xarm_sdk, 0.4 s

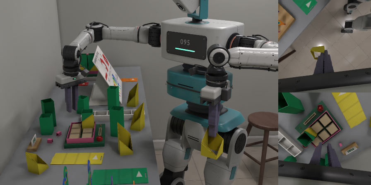R 478 -370 149, 0 -12 -99, 100 1 0, 20. L 381 300 219, 0 0 -100, -98 -19 0, 0. Base. Camera 1252 838 719, -66 -67 -34, -70 71 -2
right.set_servo_cartesian([478.4, -369.6, 149.0, -179.9, 6.7, 90.3])
right.set_gripper_position(132)
left.set_servo_cartesian([380.7, 299.9, 218.8, -180.0, -0.1, -79.1])
left.set_gripper_position(2)
base.move(0.0, 0.0, 0.0)

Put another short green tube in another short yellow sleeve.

right.set_servo_cartesian([511.3, -458.4, 142.1, -180.0, 2.0, 57.2])
left.set_servo_cartesian([380.6, 299.9, 218.7, -180.0, 0.0, -79.1])
base.move(-0.1, 0.0, 0.0)
